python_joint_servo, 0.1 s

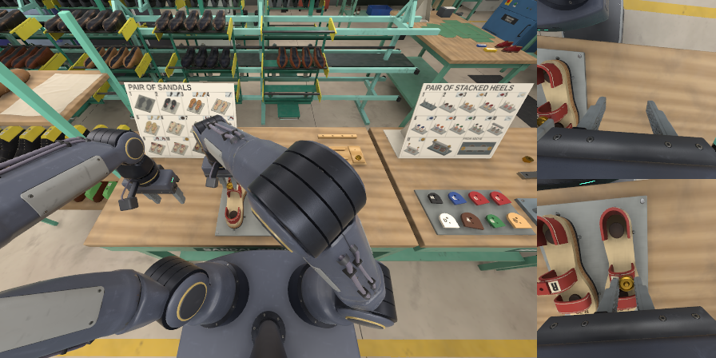R joints -75 51 -39 85 17 67 35, 364 132 116, 0 0 -100, 0 100 0, 23. L joints -21 -11 -24 122 -26 69 8, 292 299 146, 0 0 -100, 0 100 0, 64. Torso joints 505. Base. Head 0 56. Camera 42 2 626, 56 0 -83, 0 -100 0
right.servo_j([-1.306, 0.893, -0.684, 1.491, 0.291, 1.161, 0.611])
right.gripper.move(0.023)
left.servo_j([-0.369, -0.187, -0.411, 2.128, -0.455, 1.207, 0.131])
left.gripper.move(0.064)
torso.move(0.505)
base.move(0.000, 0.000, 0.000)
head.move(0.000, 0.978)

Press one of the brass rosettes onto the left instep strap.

right.servo_j([-1.307, 0.891, -0.685, 1.488, 0.289, 1.167, 0.613])
right.gripper.move(0.000)
left.servo_j([-0.370, -0.188, -0.409, 2.128, -0.455, 1.208, 0.133])
